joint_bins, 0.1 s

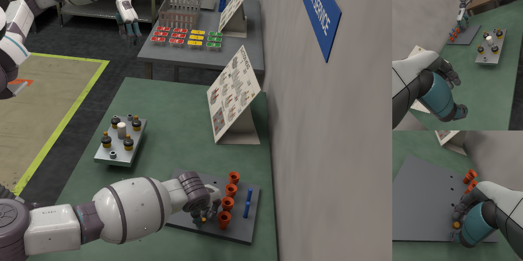R joints 122 40 -98 79 108 -49 -29, 874 -136 44, 0 0 -100, 49 87 0, 24, tips 21 36 153, 34 80 155, 9 81 154. L joints 105 109 -53 110 126 -78 -39, 453 578 303, 0 0 -100, -71 71 0, 50, tips 21 -23 153, 30 -93 155, 6 -94 154. Torso joints 376. Base. Camera 888 -952 981, -6 81 -59, 99 12 6

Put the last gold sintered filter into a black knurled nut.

128 128 128 128 128 128 128 49 128 128 128 128 126 128 128 128 128 128 128 128 128 128 128 128 106 128 128 128 128 128 128 128 128 128 128 128 128 128
